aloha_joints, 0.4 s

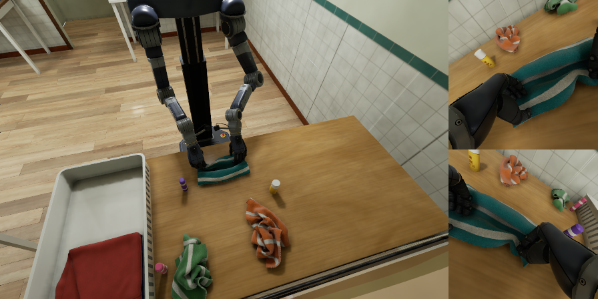R joints -4 19 -10 72 3 -53 17, 568 -88 823, 0 17 -98, 100 0 0, 0, tips 14 46 123, 22 51 126, 4 56 126, -12 44 119, -27 49 109. L joints 28 34 -73 72 8 -53 59, 567 77 820, 2 -17 -98, -99 -14 0, 31, tips 15 -23 124, 21 -70 125, 4 -70 125, -13 -71 121, -27 -73 109. Torso joints 670. Base. Camera 1154 -122 1733, -58 15 -80, 26 96 -1
[0.489, 0.591, -1.270, 1.248, 0.134, -0.928, 1.027, 0.33, 0.015, -0.023, 0.124, 0.021, -0.070, 0.125, 0.004, -0.070, 0.125, -0.013, -0.071, 0.121, -0.027, -0.073, 0.109, -0.066, 0.335, -0.173, 1.255, 0.050, -0.917, 0.294, 0.00, 0.014, 0.046, 0.123, 0.022, 0.051, 0.126, 0.004, 0.056, 0.126, -0.012, 0.044, 0.119, -0.027, 0.049, 0.109, 0.670, 0.000, 0.000, 0.000]

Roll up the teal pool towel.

[0.479, 0.589, -1.267, 1.229, 0.131, -0.913, 1.032, 0.26, 0.016, -0.030, 0.123, 0.021, -0.067, 0.125, 0.004, -0.069, 0.124, -0.013, -0.066, 0.121, -0.027, -0.068, 0.109, -0.066, 0.336, -0.173, 1.249, 0.051, -0.916, 0.294, 0.00, 0.019, 0.074, 0.109, 0.019, 0.033, 0.117, 0.005, 0.046, 0.121, -0.012, 0.044, 0.120, -0.027, 0.050, 0.109, 0.670, 0.000, 0.000, 0.000]
